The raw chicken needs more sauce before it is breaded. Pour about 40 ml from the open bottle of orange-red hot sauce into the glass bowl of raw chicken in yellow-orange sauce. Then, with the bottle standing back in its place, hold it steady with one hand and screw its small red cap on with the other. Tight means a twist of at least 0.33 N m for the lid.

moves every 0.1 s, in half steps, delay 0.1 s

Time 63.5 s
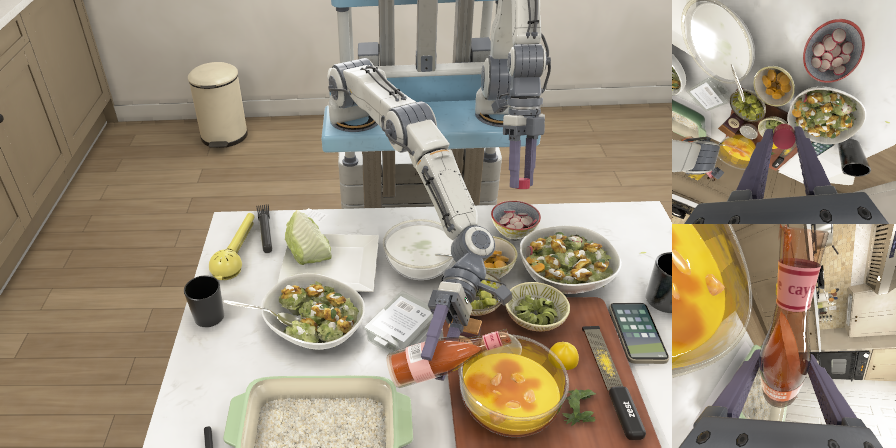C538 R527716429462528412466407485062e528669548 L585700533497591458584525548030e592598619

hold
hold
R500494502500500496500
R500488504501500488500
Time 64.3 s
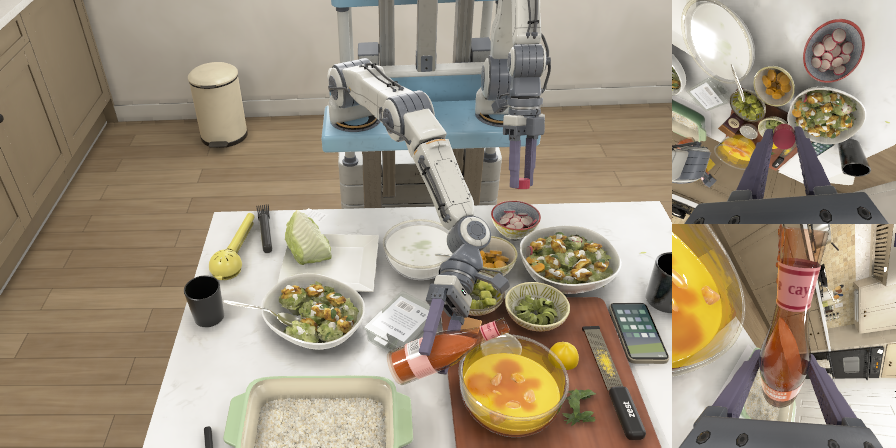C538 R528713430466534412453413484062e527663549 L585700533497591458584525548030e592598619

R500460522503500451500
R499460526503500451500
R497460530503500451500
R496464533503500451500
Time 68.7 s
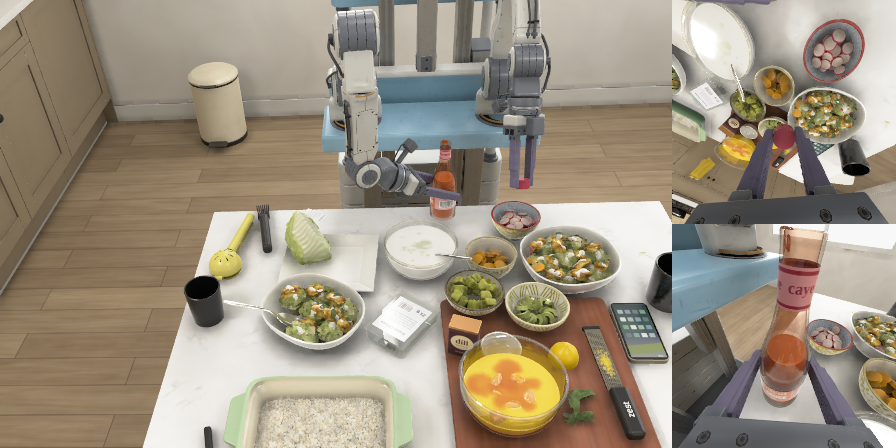C538 R554730574581548533538500408062e502625564 L585700533497591458584525548030e592599619

R498534500
R500516500
hold
hold
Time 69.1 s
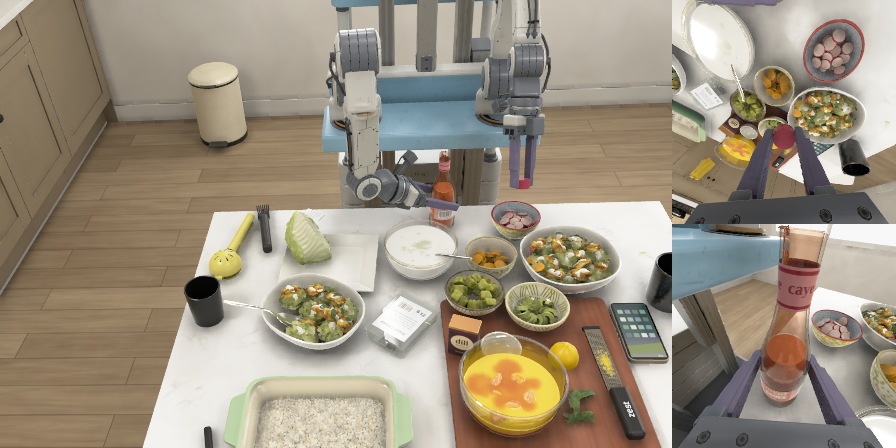C538 R554736574581548534539500408062e502632558 L585700534497591458584525548030e592599619

hold
L496498504502494500500
L491498511504490502500
R498500500 L482494520507480505500
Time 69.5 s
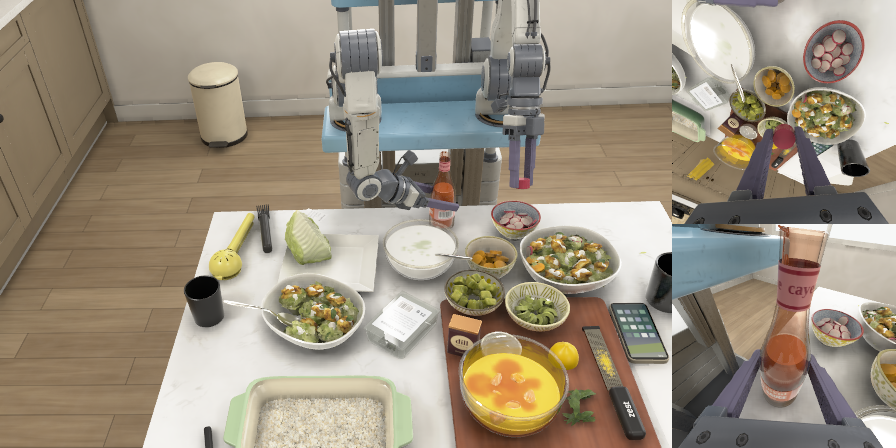C538 R554737574581548534539500408062e503632558 L585700534497591459584525549030e592599619

L475492529511472507500
L470492536515462508500
R500500500 L466490540517458508500
L462492542517456508500
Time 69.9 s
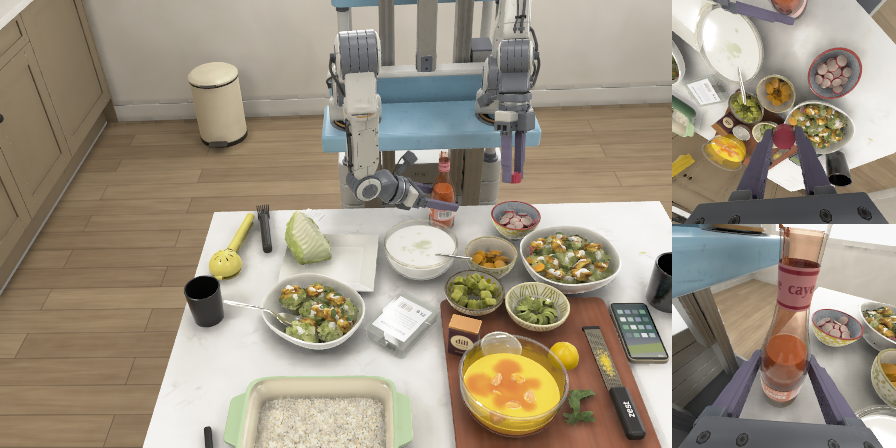C538 R554737574581548534539500408062e502633558 L580699539501593464573524564030e592598621

L463490544517456508500
L461490545517456508500
L461490545517456510500
L461490545517456510500
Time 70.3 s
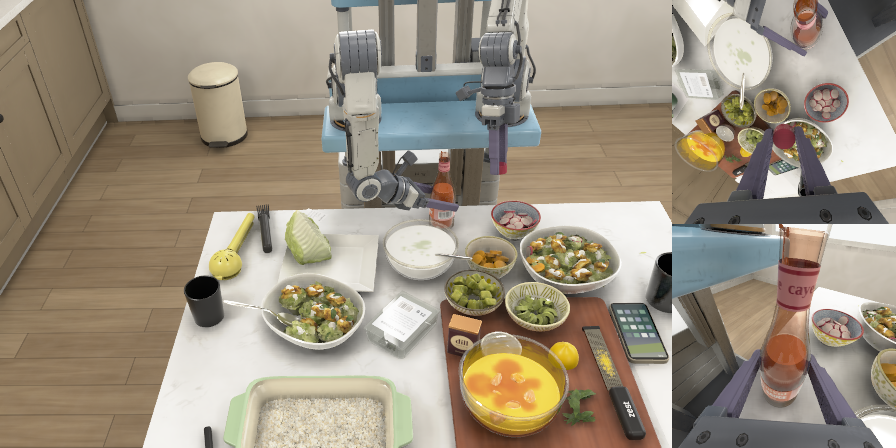C538 R554737574581548534539500408062e502633558 L574697546504597474553520582030e592598622

L461490545519456510500
L461490545519456510500
L461488545519456508500
L461488545517456508500
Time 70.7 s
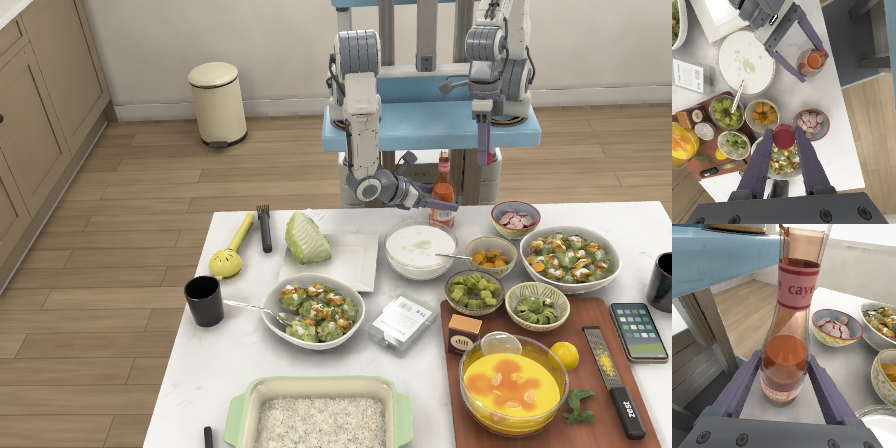C538 R554737574581548534539500408062e502633558 L567696553504599485529513595030e592598622

L459490543517454508500
L459492545517454508500
L455496547515454508500
L453502550511454507500
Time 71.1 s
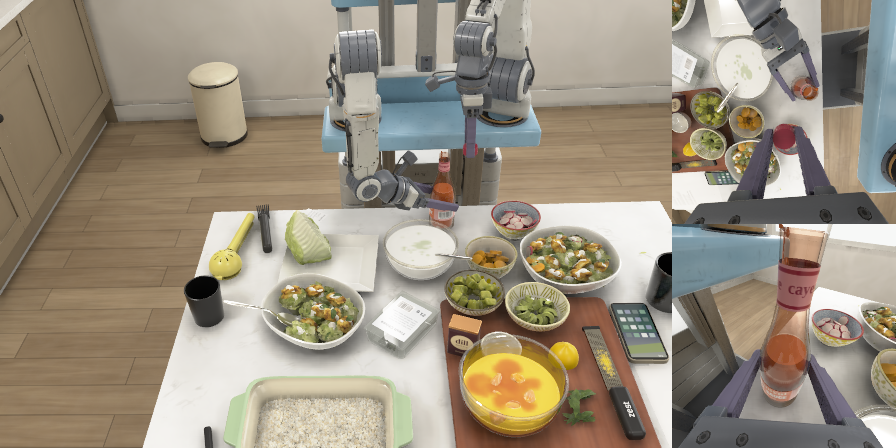C538 R554737574581548534539500408062e502633558 L560694562502600497499503600030e592598621

L451510552507454505500
L455518549502458502500
L461522543500466502500
L473522529500476502500
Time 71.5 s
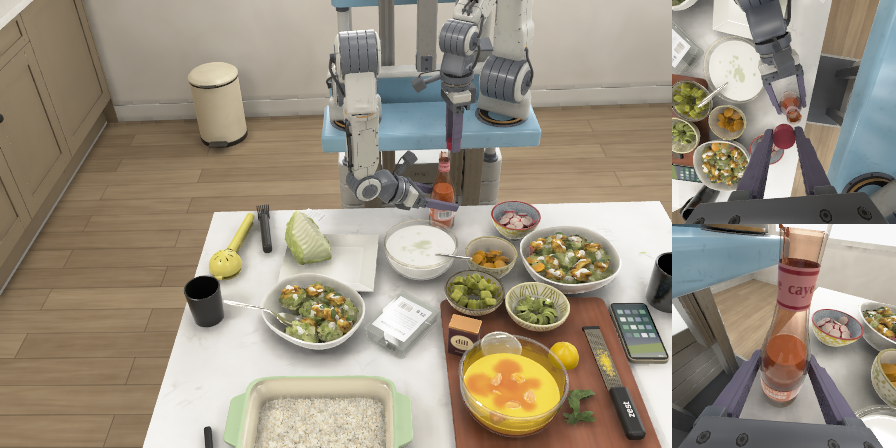C538 R554737574581548534539500408062e502633558 L553696569500600500477501597030e592598621

L484518516500486502500
L493510507
hold
hold
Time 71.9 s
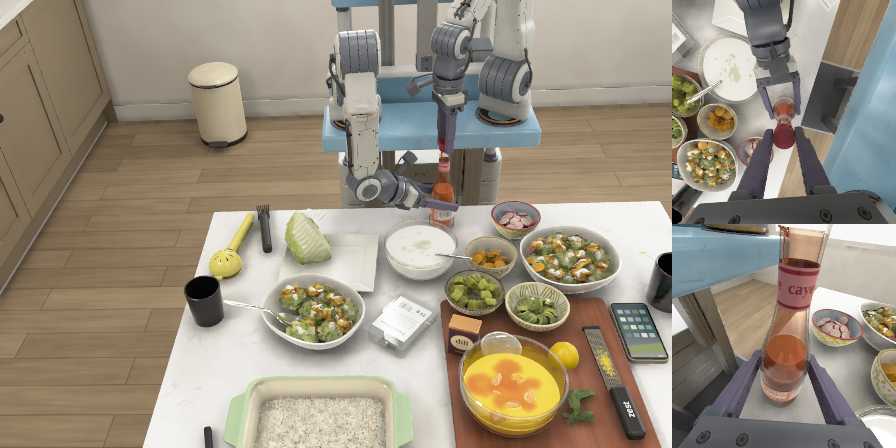C538 R554737574581548534539500408062e502633558 L550699572500600500469500595030e592598621

hold
L498502500
L496504500
L494508501
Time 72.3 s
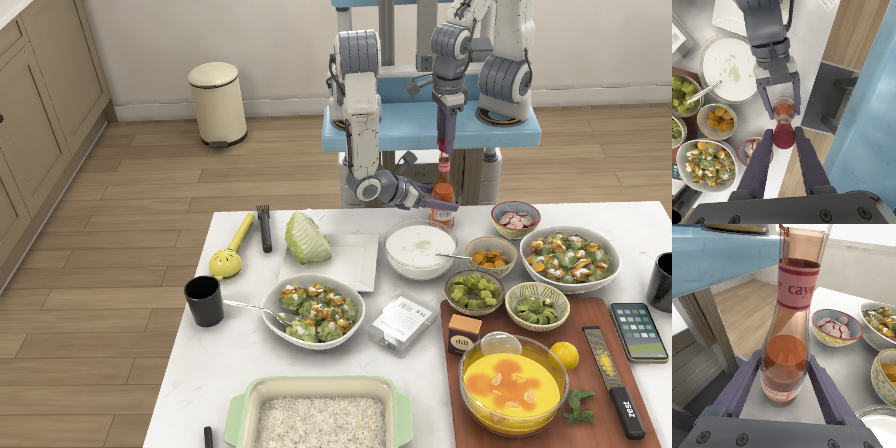C538 R554737574581548534539500408062e502633558 L550699572500600500469500595030e591598621

L496510500
L498512500
L500514500
L500514500
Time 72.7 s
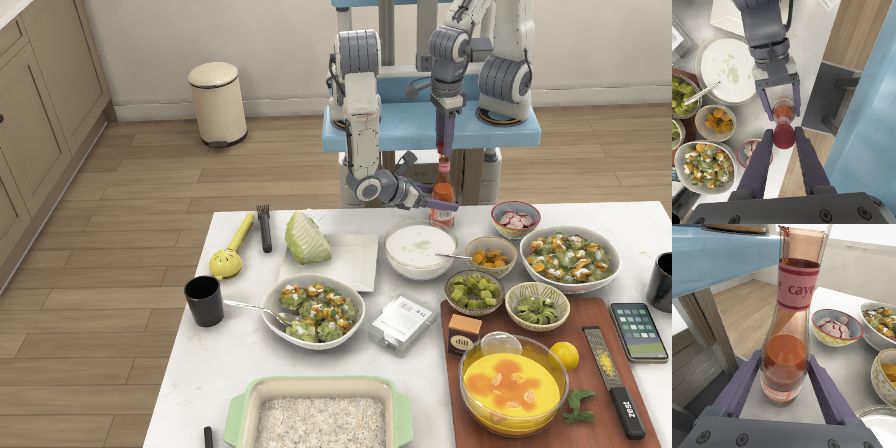C538 R554737574581548534539500408062e502633558 L549701572500600500469500595030e590599620

L500514500
L500512500
L500512500
R500498500 L500500500
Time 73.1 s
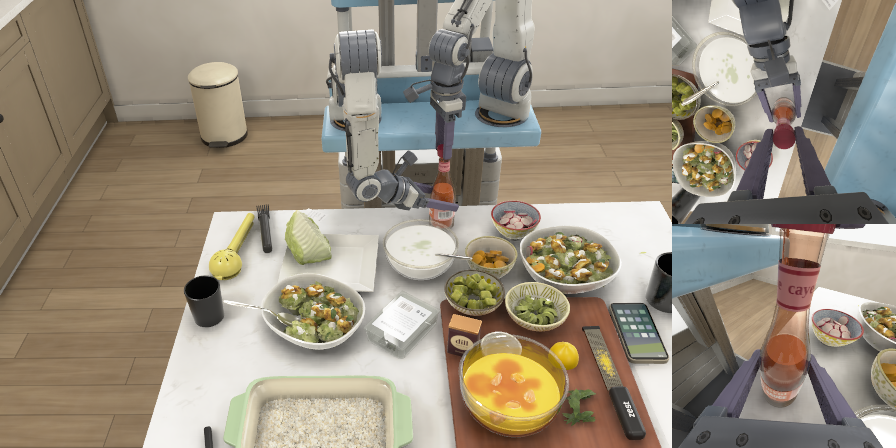C538 R554737574581548534539500408062e502633558 L549702572500600499469500595030e590599619

hold
hold
hold
hold
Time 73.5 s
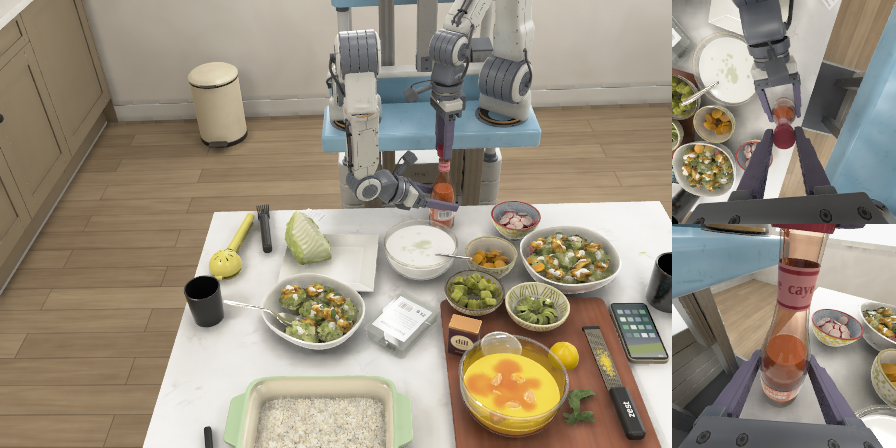C538 R554737574581548534539500408062e502633558 L549702572500600500469500595030e590599619

hold
hold
L500502500
L500504500
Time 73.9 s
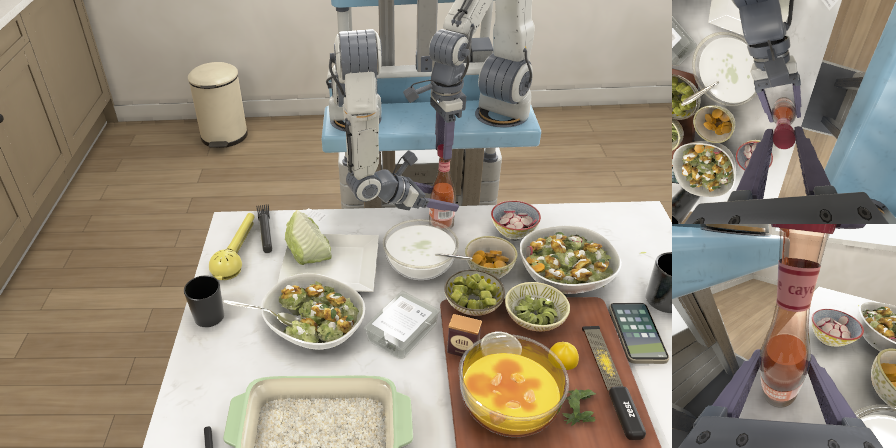C538 R554737574581548534539500408062e502633558 L549702572500600500469500595030e590599619

L500506500
hold
hold
hold
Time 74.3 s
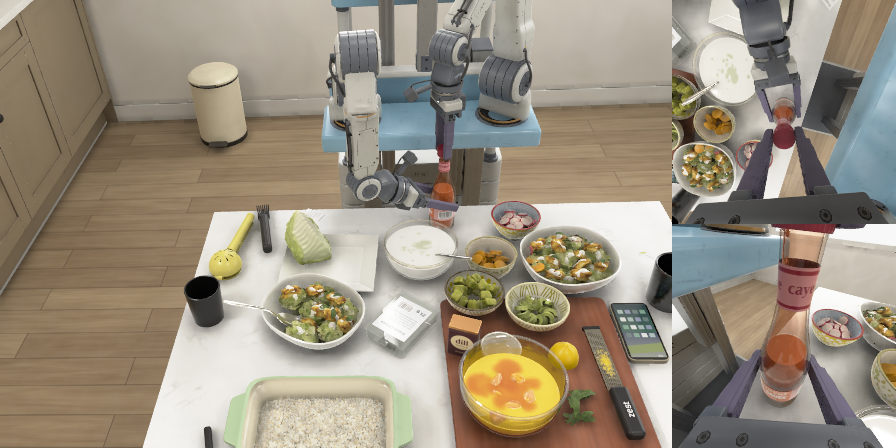C538 R554737574581548534539500408062e502633558 L549702572500600500469500595030e590599619

L502506502
L502506500
L500506498
hold
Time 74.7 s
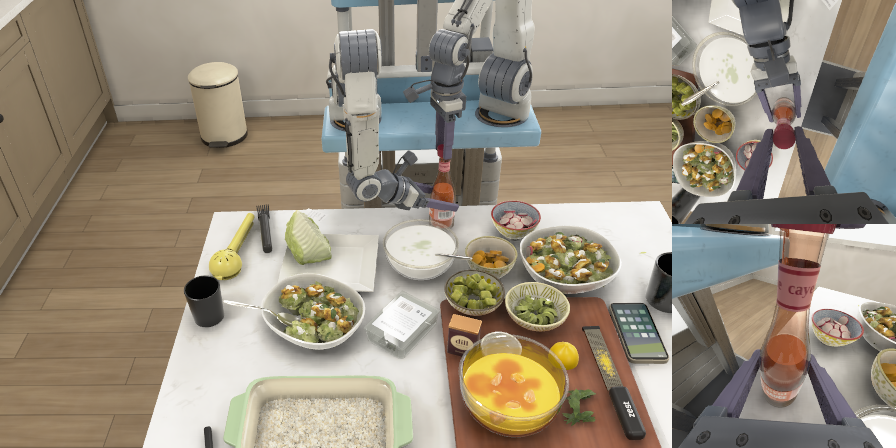C538 R554737574581548534539500408062e502633558 L549702572500600500469500595030e590599619

L498504500
L498506504
L500504504500500500500
hold
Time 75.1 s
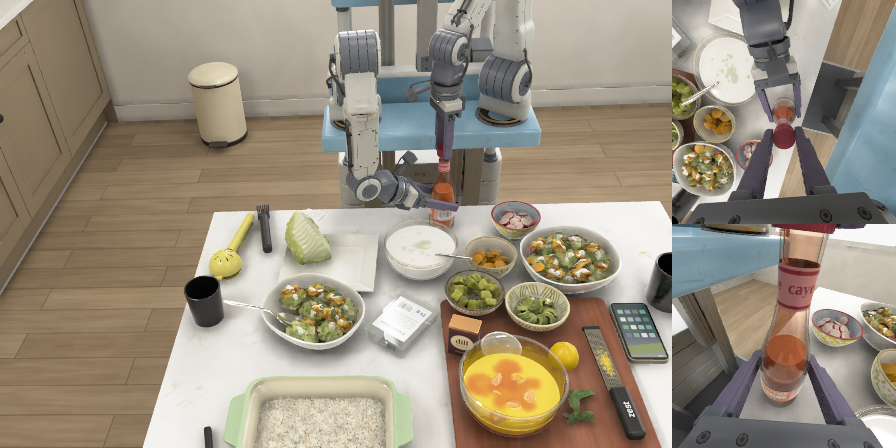C538 R554737574581548534539500408062e502633558 L549702572500600499469501595030e590599619

L502506502
hold
L504506502
hold
